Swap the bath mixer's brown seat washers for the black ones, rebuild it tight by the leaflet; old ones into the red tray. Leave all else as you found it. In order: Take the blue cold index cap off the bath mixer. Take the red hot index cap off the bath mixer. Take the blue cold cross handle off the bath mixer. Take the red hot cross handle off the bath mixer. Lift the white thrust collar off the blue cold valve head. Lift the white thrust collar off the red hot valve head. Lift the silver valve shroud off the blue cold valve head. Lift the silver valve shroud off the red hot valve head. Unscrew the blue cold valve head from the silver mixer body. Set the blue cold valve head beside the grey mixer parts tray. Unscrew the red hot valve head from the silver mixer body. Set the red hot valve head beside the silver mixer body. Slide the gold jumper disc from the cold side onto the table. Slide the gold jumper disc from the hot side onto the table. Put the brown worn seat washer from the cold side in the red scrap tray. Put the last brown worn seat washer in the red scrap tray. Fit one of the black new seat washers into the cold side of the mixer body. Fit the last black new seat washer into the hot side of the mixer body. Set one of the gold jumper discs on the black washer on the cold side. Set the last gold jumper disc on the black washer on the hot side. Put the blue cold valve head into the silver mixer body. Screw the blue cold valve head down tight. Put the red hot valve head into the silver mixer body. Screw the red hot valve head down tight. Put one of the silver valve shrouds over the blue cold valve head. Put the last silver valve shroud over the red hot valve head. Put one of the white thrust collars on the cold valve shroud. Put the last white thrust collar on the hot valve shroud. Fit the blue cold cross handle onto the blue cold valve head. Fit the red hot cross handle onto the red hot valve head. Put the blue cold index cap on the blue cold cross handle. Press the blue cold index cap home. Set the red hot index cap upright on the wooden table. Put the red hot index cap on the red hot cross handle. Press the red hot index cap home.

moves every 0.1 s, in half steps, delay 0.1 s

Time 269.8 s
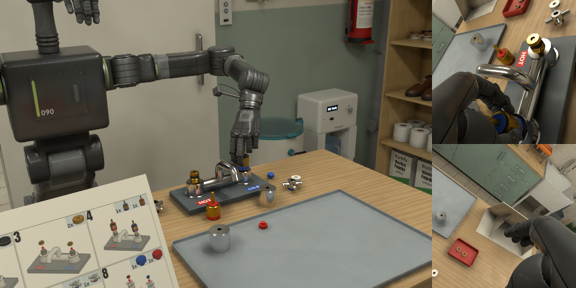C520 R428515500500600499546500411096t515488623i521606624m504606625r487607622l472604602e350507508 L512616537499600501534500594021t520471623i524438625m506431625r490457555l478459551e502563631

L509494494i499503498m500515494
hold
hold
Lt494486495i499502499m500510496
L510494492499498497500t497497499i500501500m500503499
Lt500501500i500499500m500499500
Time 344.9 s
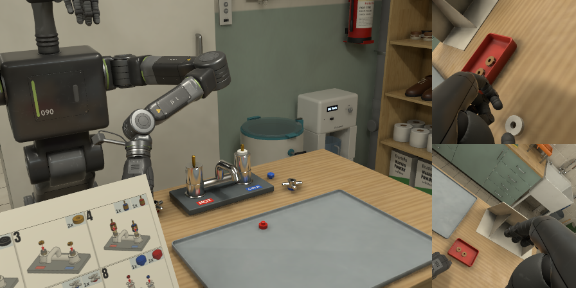C520 R429516500500600500546500411096t515488623i521606624m504606625r487607622l472604602e350507509 L444633491500600500498500600020t517478606i517429608m506457574r490460566l479461559e494561572

L497524501t501497500i500503500
L497510501498500499500t501495500i500505500
L497502501i500505500
Lt500497500i500505500
Lt500499500i500502500
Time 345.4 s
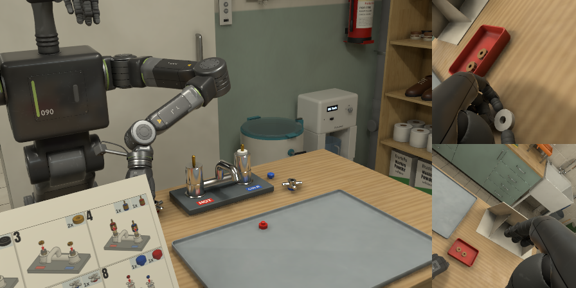C520 R429515500500600500546500411096t515488623i521606624m504606625r487607622l472604602e350507509 L444639491500600500498500600014t517474606i517433607m506457574r490460566l479461559e494565571

Lt499501499m500500499
Lt500498499i501503499m500500497r500500497l500500497
Ll501500497
Lt501496499i501505499m500500497r500500497
L496494502t500496499m500500497r500500497l501499498
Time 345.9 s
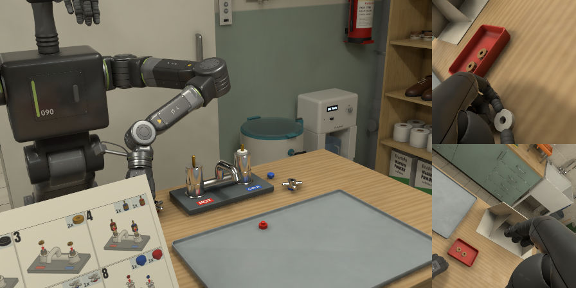C520 R429516500500600500546500411096t515488623i521606624m504606625r487607622l472604602e350507509 L445639491500600500498500600012t517473606i518435607m506456572r490460563l479461557e494566571

L497488501m500500497l500500498
L497482501m500500497r500500497l500500498e500484500
L499478502m500500497r500500497l500500498
L497478501
L497478501t501497498m500500497r500499498l500499498
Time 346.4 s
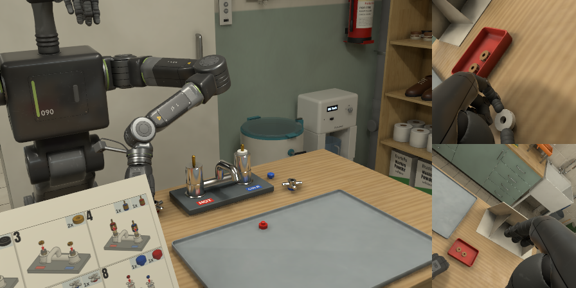C520 R429516500500600500546500411096t515488623i521606624m504606625r487607622l472604602e350507509 L444637491500600500498500600012t517472607i518435608m506456567r491460559l479460554e494563571

L497486501
hold
Lm500499498r499499499l500499499
hold
L497496501
L501490503500498500500r500499499
